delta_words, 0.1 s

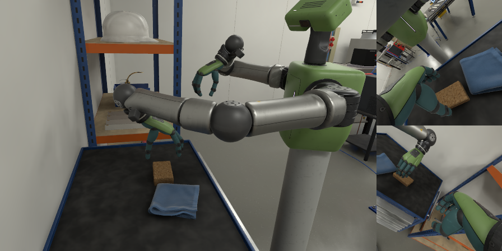R 78 230 987, -5 100 0, -97 -5 -24, 31, tips 15 24 124, 21 70 125, 4 70 125, -13 71 122, -28 73 109. L -70 374 718, 1 100 2, -97 2 -23, 87, tips 15 4 125, 21 -98 125, 4 -98 125, -13 -98 122, -28 -98 106. Camera 464, 1 35 93, 100 -3 0

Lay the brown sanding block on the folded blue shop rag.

R close 1t500500500i500500500m500500500r500500500l500500500 L left 1 down 11 away 3 cw 3 close 1t500500500i500500500m500500499r500500500l500500500
